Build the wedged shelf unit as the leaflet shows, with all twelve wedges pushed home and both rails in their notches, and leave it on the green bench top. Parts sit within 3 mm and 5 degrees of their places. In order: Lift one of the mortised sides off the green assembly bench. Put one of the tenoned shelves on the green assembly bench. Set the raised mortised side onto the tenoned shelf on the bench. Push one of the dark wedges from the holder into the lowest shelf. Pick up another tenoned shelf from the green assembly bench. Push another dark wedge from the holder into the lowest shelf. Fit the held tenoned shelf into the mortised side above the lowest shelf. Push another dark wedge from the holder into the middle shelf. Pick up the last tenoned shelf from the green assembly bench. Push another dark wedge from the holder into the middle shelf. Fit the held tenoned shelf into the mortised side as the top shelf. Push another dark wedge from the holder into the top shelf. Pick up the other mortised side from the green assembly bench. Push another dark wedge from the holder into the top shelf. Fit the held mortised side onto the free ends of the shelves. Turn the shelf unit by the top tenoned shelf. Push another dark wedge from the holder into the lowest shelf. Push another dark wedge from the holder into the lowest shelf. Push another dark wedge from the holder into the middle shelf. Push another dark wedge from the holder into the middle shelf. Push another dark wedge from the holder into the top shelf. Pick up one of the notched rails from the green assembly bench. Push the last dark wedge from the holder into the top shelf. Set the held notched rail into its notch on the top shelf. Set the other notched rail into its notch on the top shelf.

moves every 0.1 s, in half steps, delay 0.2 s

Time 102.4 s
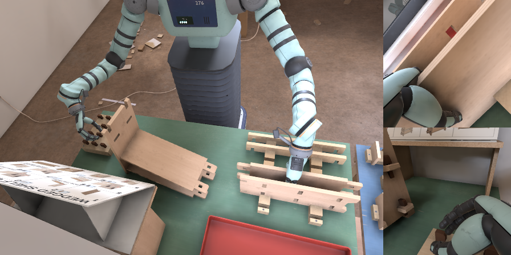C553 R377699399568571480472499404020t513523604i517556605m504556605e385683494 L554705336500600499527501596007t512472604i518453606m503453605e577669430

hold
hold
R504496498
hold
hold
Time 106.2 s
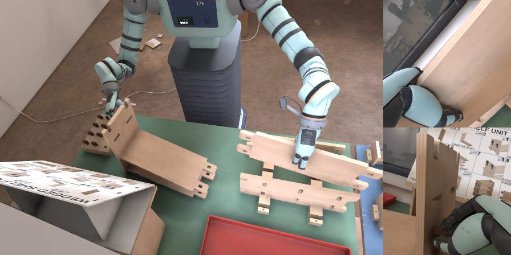C553 R420669387545579459464473410004t513530604i517546605m503547605e398687483 L554668337500600500527500596006t514473605i518454605m504453605e581654422

Rt501516494i499490496
hold
hold
R497498504 L497494504
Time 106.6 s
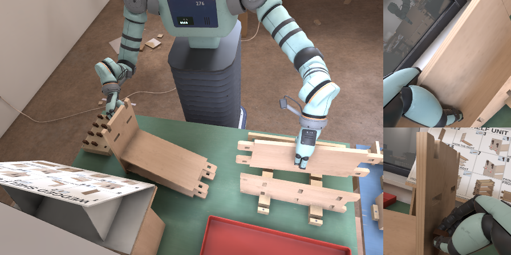C553 R420669386545579459464474410004t513530604i517546605m503547605e398687483 L555668336500600500527500596006t514472605i515453605m504454605e581654422

R496498505 L496494505
hold
Lt501474488
hold
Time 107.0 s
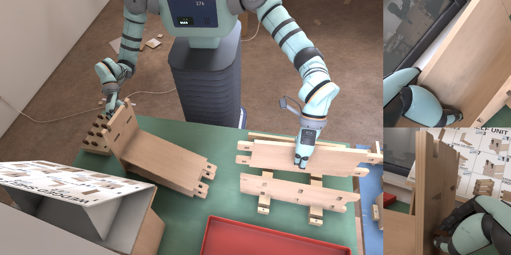C553 R420669387545579459464474410004t513530604i517546605m503547605e398687484 L554667337500600500527500596006t514472605i515453605m504454605e581654422

hold
R502502504496506505500 Lt500475489
R504508503492508506500
R504506503493506504500
R503502505498502501500
